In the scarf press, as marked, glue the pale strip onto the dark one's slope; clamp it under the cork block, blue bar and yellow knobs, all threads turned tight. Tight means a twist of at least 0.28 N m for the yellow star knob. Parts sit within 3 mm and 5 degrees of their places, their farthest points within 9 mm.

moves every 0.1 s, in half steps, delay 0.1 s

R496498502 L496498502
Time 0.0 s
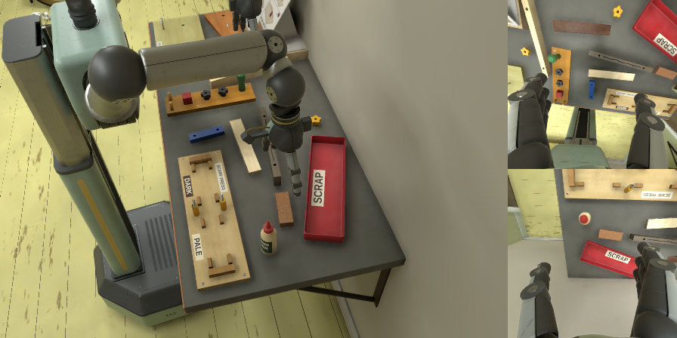C549 R507705430500600499469501595126t500425645i523574647m500574647r477574647e433624417 L488696547500600499530499405126t500576645i523426647m500426647r477426647e424620592

L500506506500492500500t500496500i500504500m500504500r500504500
L508520514500480500500t500493500i500508500m500508500r500508500e506506502
R498498502 L517542527500462500500t500490500i500510500m500510500r500510500e518518513
L529564541500440498500t500489500i500510500m500510500r500510500
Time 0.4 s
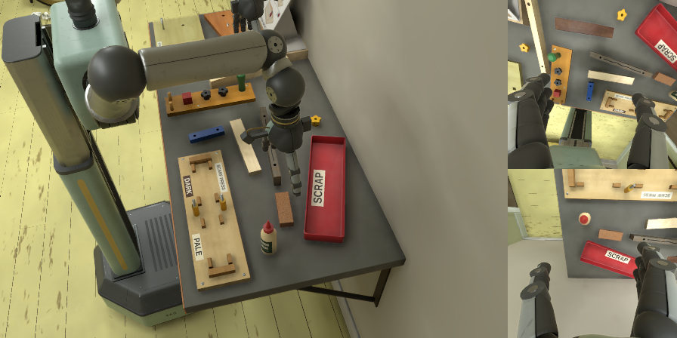C549 R507705430500600499469500595126t500425645i523574647m500574647r477574647e433624417 L489699549500600500540500408121t500571645i523432647m500432647r477432647e425621593

L536578549500426498500t500490500i500510500m500510500r500510500
L540582553500420500500t500492500i500511500m500511500r500511500
L540584555500416500500t500494500i500511500m500511500r500511500e539552521
L538582553502416498500t500494500i500511500m500511500r500511500e533550517
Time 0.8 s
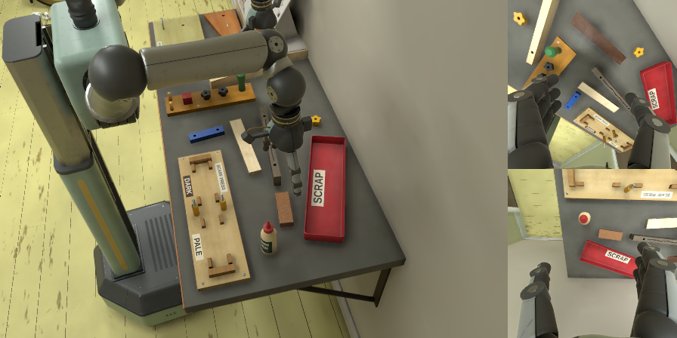C549 R508705430500600499469501595126t500425645i523574647m500574647r477574647e433624417 L498716559499600499582500443097t500560646i523445647m500445647r477445647e433631600

L538582553502416498500t500494500i500511500m500511500r500511500e537560519
L538582553500418498500t500493499i500511500m500511500r500511500
L536586551500422498500t500492499i500505500m500505500r500505500
L533586545500434498500t500490500i500505500m500505500r500505500
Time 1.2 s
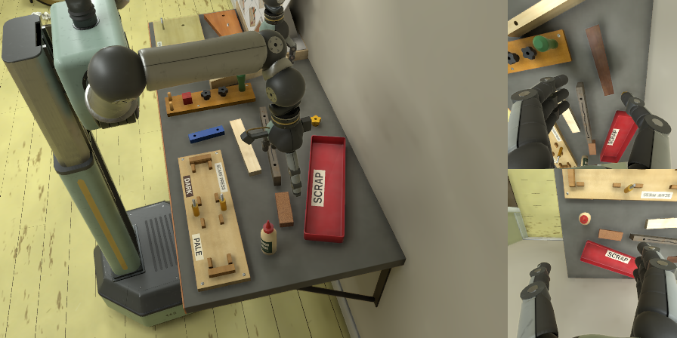C549 R507705429500600500469500595126t500425645i523574647m500574647r477574647e433624417 L507734571500600500600500502078t500553645i523457647m500457647r477457647e441643605

L521582531500454498500t500490500i500504500m500504500r500504500
L507582516500476500500t500490500
L500580504502490500500i500505499m500505499r500505499
L498580502t500501500i500501500m500501500r500501500
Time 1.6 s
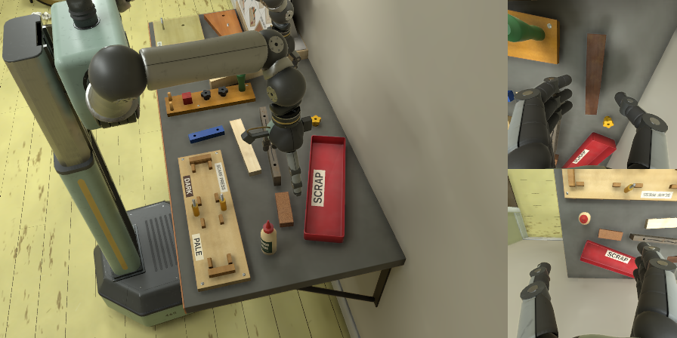C549 R507705430500600499469500595126t500425645i523574647m500574647r477574647e433624417 L512753576499600500595501531064t500543645i523461647m500461647r477461647e446657608

L496566500500500498500t500499500
L496546500t500495499i500501500m500501500r500501500
L498522502t500497500i500499500m500499500r500499500
L496508502
